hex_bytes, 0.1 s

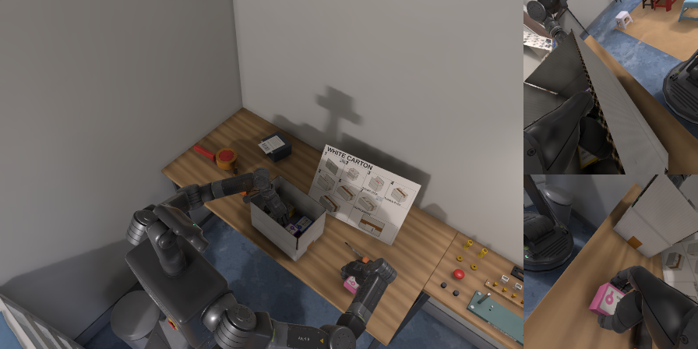R 312 1445 590, 10 99 -10, -70 13 70, 50, tips 15 13 124, 21 78 126, 4 79 125, -12 78 122, -27 76 109. L 3 1399 861, -10 99 9, -70 -14 70, 68, tips 15 -6 125, 21 -88 125, 4 -88 125, -13 -89 121, -27 -90 109. Base. Camera 2273, -3 78 62, 100 3 0

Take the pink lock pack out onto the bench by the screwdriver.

8008008008008008007D58007B280180083480080081B80180081A8017FC818800800800800800800800616800800800800800800800800800800800800800800800800800800
